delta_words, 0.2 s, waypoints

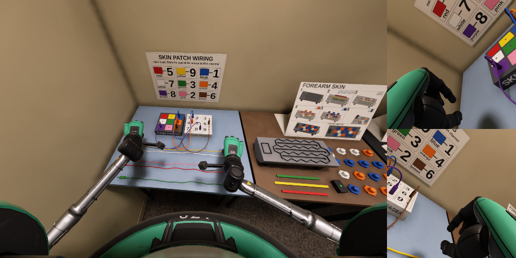R 155 515 330, 15 83 53, 17 -55 82, 8, tips 15 31 124, 15 63 125, 7 44 74, -10 40 66, -21 40 59. L -270 504 395, -35 85 39, 6 44 -90, 7, tips 15 -31 124, 16 -62 126, 7 -44 75, -10 -40 66, -21 -39 59. Base. Head 0 49. Camera 618, 0 77 64, 100 0 0

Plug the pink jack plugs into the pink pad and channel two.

R right 12 down 13 near 25 tipnear 10 cw 4 tipright 16 close 1t500500500i500500500m499500499r500500500l500500500 L left 22 down 12 near 28 tipnear 9 ccw 1 tipleft 13 open 1t500500500i501500500m500500500r500500500l499500499 E500500
